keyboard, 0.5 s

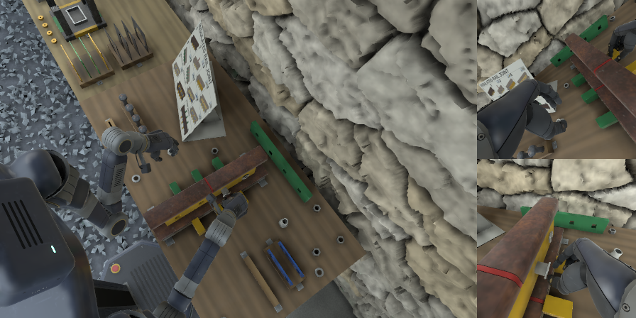R 44 1199 362, -27 84 48, 87 0 49, 6, tips 15 32 124, 16 61 125, 6 44 75, -10 40 66, -21 39 60. L -186 1063 470, 1 100 0, -83 0 -56, 32, tips 15 -23 124, 23 -70 125, 7 -71 125, -10 -40 66, -21 -39 59. Base. Camera 1286, 6 91 40, 100 -7 0

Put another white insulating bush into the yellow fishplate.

R> a6 w9 x6 thumb 2 20 -7 index 3 -19 -7 middle 0 0 -4 ring 0 0 -3 little 0 0 -2
